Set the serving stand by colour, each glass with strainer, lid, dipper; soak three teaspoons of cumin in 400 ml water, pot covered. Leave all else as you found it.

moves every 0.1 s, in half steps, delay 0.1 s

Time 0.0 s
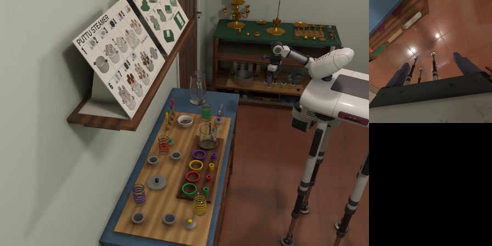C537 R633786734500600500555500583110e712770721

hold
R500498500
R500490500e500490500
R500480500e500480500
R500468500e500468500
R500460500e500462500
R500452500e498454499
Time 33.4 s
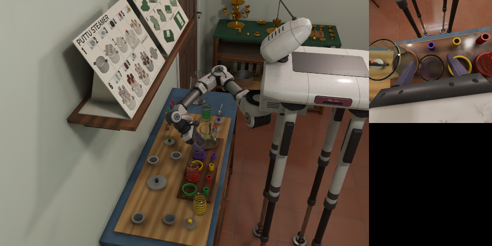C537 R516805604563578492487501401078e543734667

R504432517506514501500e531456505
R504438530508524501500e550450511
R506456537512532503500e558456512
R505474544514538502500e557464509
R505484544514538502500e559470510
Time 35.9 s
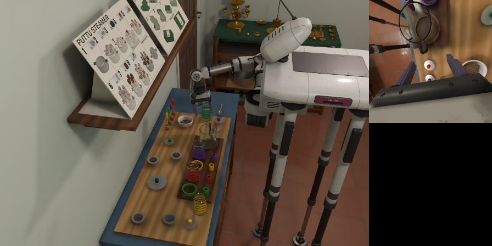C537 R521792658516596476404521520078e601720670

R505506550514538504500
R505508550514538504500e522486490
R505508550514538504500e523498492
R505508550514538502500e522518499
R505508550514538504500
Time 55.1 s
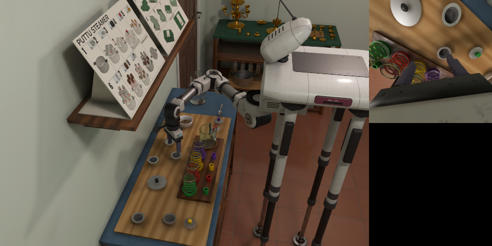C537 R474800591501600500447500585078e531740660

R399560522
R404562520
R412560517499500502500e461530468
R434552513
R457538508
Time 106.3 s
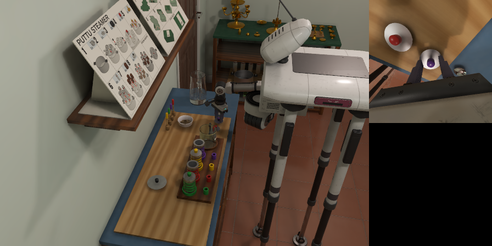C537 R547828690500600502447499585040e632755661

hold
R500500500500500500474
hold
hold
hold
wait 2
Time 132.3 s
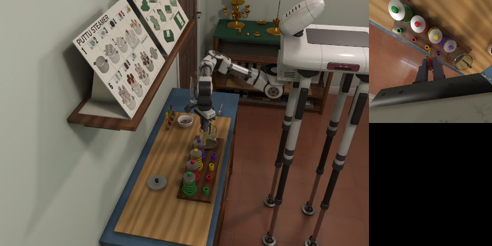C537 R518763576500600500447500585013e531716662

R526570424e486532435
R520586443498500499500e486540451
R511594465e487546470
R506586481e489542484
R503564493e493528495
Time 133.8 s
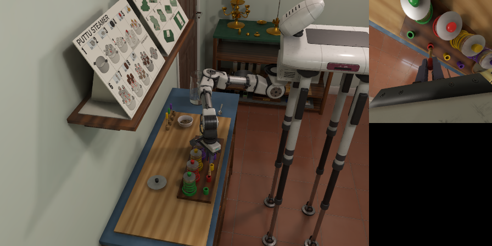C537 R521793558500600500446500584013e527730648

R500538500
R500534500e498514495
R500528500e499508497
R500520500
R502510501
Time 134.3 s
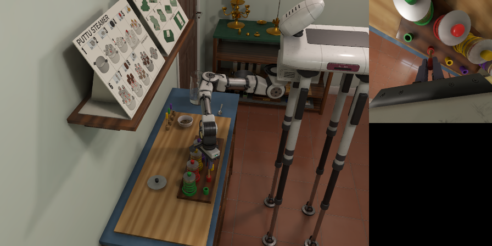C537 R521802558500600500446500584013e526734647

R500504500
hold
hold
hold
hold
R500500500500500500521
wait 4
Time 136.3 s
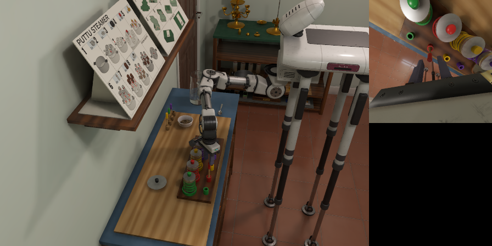C537 R520791559500600500446500584034e527730648

R461444575
R450466596
R447482603e511492592
R447496603e515496591
R447504603e517502586
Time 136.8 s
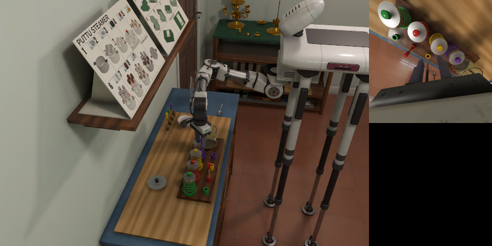C537 R510780580500600500446500584034e529725666

R447510603e519508582
R446512605e522508579
R447512603
R447512603
R447510603499500502500
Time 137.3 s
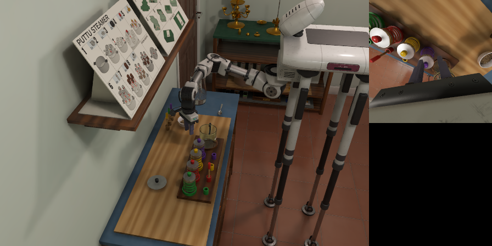C537 R496783607500600500446500584034e534726687

R446512605e529508560
R446510605
R447510603
R447512603
R445512603e524508536
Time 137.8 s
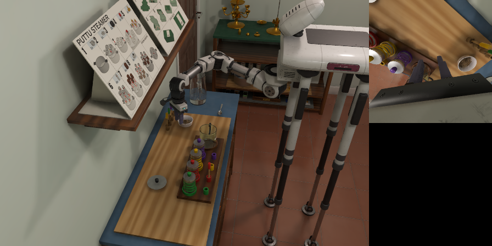C537 R483786634500600500446500584034e541730702

R445512603500500500500e521508531
R447512603e516510524
R448518602e515516522
R448520600e509516515
R456522583e505516509
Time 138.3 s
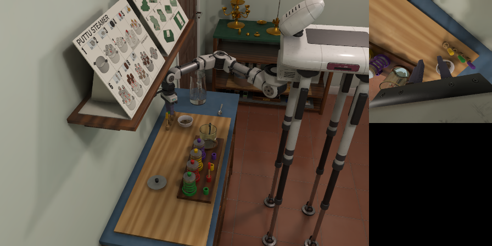C537 R470789660500600500446500584034e545733709

R470520559e504512506
R482518531
R492514514
R497510503
hold
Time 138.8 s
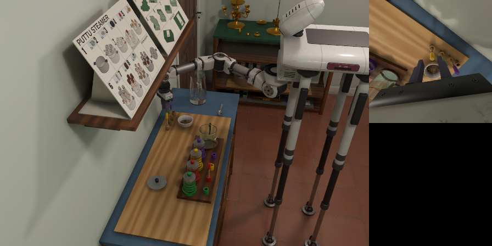C537 R464794672500600500446500584034e545737710

hold
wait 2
R505516504
R509534510502500501500
R507550509
R503554503
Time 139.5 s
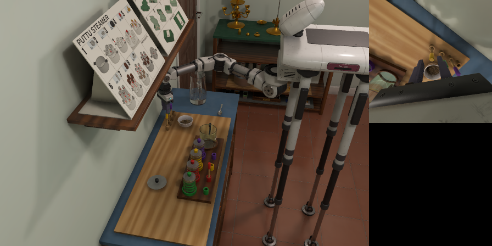C537 R465797672500600501446499584034e546739711

R500548500e498516499
R500534500e498510499
R500516500
R500506500
hold
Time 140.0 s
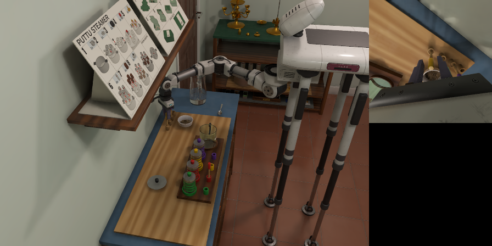C537 R465807673500600501446499584034e546743712

hold
R500498500500500500475
hold
hold
hold
hold
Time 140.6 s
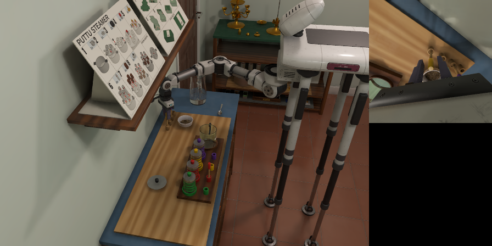C537 R465807673500600501446499584034e546743712

hold
hold
hold
R500498500
R500484500
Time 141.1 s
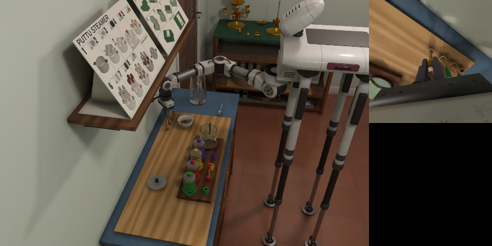C537 R465807673500600501446499584013e546743712

R500466500500500500495
R500450500
R503444497
R515438480e504464500
R529438458e508460501
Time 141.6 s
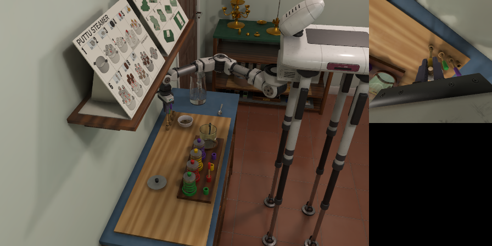C537 R466797672500600501446499584013e547739712

R543442436e505462498
R553450423
R559456414501500498504
R561458413
R561462413e494472484
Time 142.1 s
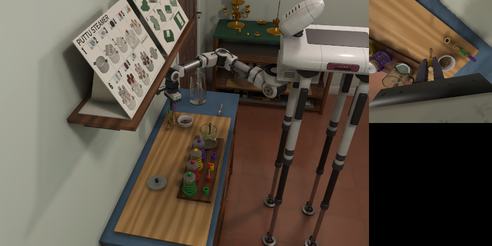C537 R479782652499600502446498584013e547729710

R561466413e493472482
R559466412e489474476
R560468411e485476470
R559468412e484474467
R560466411e482474462
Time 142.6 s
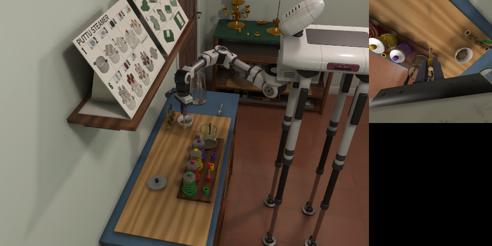C537 R493775632500600501446499584013e545724705

R562466411e481474457
R559468412e481474453
R559468412e481474448
R559470412e481476444
R560478411498500499500e480478439
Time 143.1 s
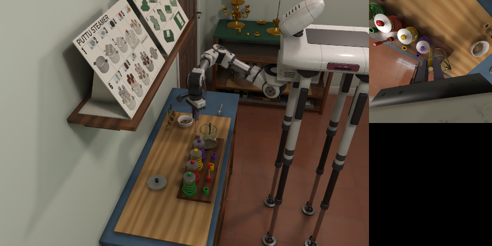C537 R508766609500600501447499584013e540717694

R563490409e480482435
R560510411e470510433
R557532418e464536432
R545562430
R536584448
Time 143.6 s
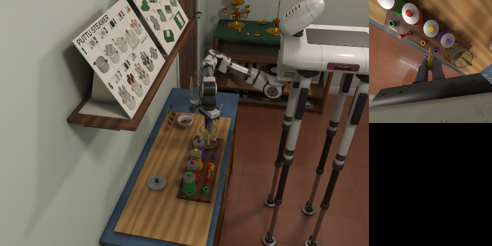C537 R524770585500600500447500584013e532719674

R522592468
R512586483e487538486
R505564493e492526492
R502540496e496514498
R500520500
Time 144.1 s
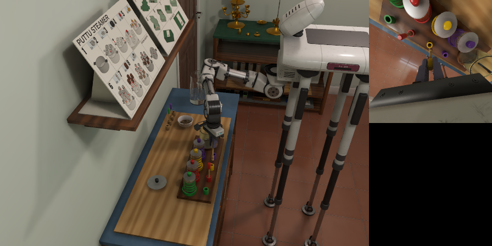C537 R527788580500600500446500584013e529726670

R500512500
hold
R500502500
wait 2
R494512493
R490524489503500499500
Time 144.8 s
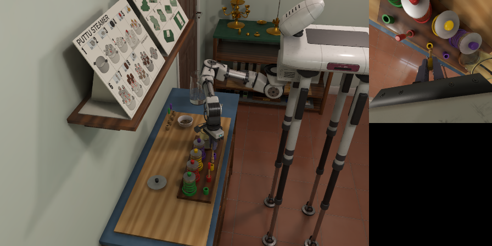C537 R527791580500600500446500584013e529728670

R491532490
R495534496
R500536500
R500534500
R501528498
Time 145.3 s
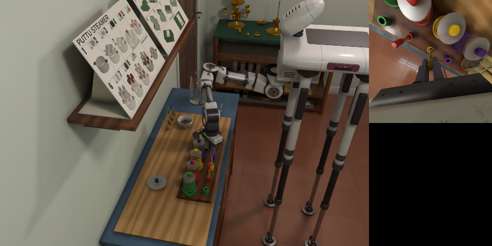C537 R525798578500600501446499584013e527732668

R501520498
R500510500
hold
hold
R500502500500500500521
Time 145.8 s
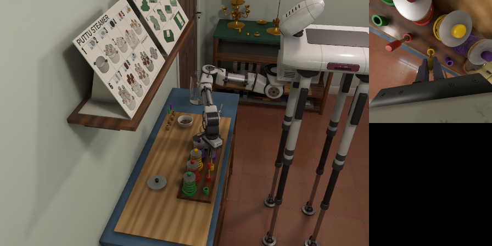C537 R525802578500600501446499584013e527734667

hold
hold
hold
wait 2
R500492500e502488496
R500478500
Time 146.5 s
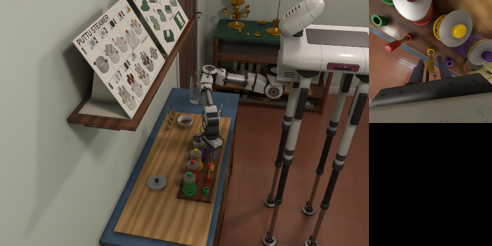C537 R525803578500600501446499584034e527735667

R500462500
R500454500
R496442509
R489430521e512462523
R478430545
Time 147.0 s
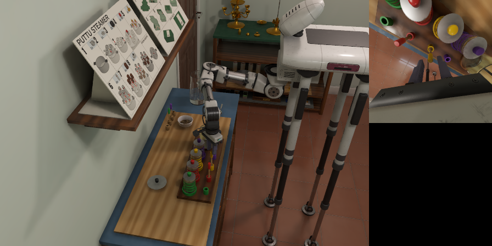C537 R525793579500600501446499584034e528730668

R466444568
R458464588
R452482597500500500500e529496584
R450494601e533502586
R450502601e533510580
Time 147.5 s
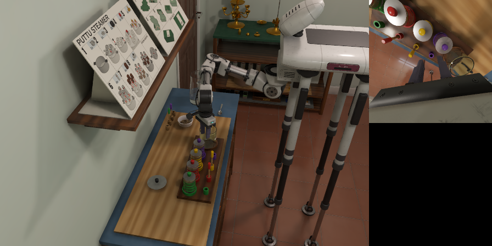C537 R516781599500600501446500584034e535724689

R451508599e535514576
R451510599e537512570
R453510599500500500500e539512567
R453510599e537514560
R450510601e537516555
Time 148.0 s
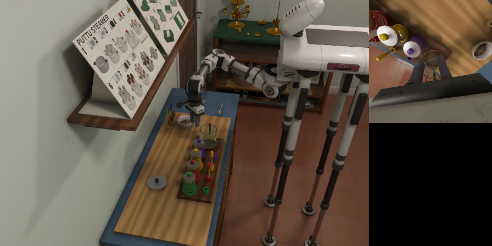C537 R505782622500600500446500584034e543727704

R450510601499500502500e536514548
R451510599e534516543
R451510599e532514538
R451512599e528514532
R451512599e524510526
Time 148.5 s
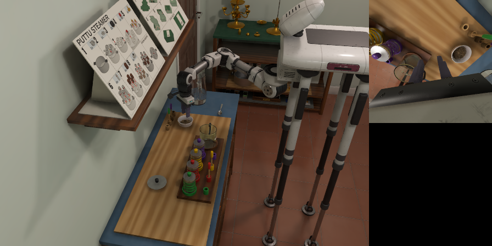C537 R492785648500600500446500584034e552732716

R451512599e521512522
R451510599e518512519
R450512601e515512515
R451514599e508508508
R452516597e503510503
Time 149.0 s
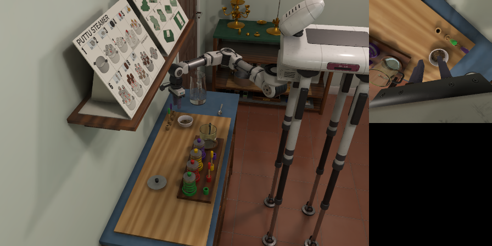C537 R479788676500600500446500584034e557735722

R454518591499500502500e499514502
R461520575e496516500
R474518550e496508498
R486516527e496508498
R494514513
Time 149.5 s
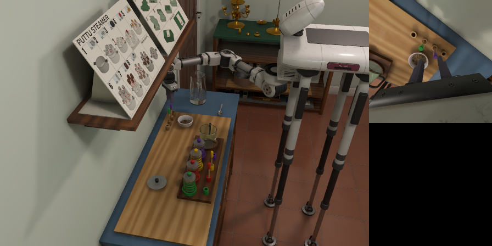C537 R470793695500600499446501584034e556738722

R497508503
hold
hold
hold
R506516507503500499500
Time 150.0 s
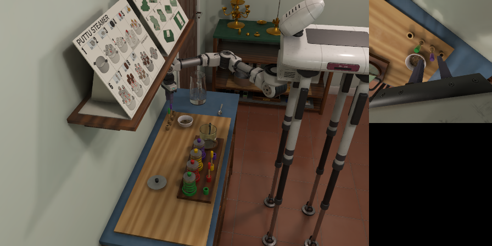C537 R469794696500600500446500584034e556739722

R510532511
R509550508
R503554503
R501550498e500518500
R500534500e499510502
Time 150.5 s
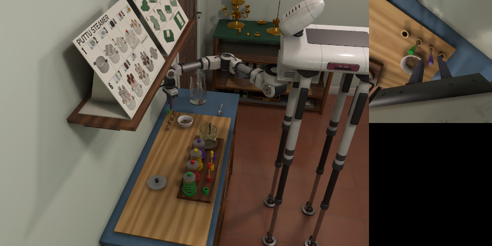C537 R471804698500600501446499584034e557744723

R500516500
hold
hold
hold
hold
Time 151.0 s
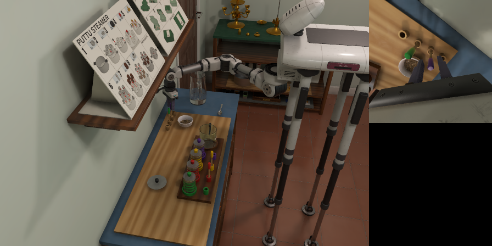C537 R471807698500600501446499584034e557745723

hold
hold
hold
R501498498
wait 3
R499500502500500500475
hold
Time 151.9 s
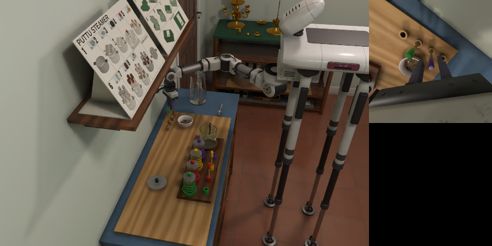C537 R471807697500600501446499584034e557745723

R500500500
hold
hold
hold
R500492500
R500476500500500500495
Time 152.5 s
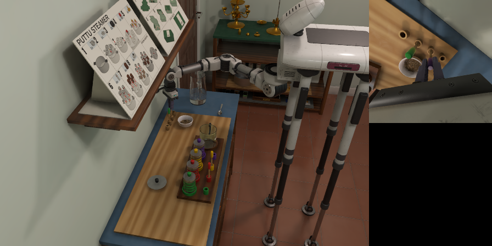C537 R471807697500600501446499584013e557745723

R500458500
R500446500
R510444487
R525446463e509466504
R540450437e513464506
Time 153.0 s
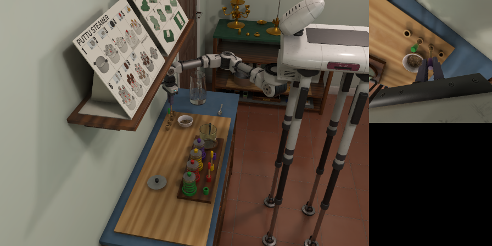C537 R472797697500600501446499584013e558741723

R551454422
R556460415500500500504
R558464412
R560466411499500497500e502476496
R558466410e497474492
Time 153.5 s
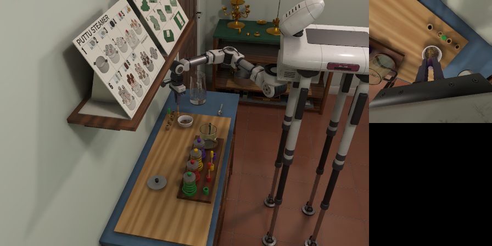C537 R484786677499600501446498584013e560734724

R558468410e492474488
R558468412e487476484
R558468412e485476480
R558468412e482476477
R558468410e478474471
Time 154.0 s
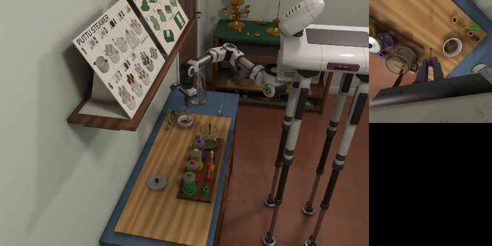C537 R498777654500600501446499584013e558727721

R558468412e477472468
R558468412
R558468412
R558472410
R558480410
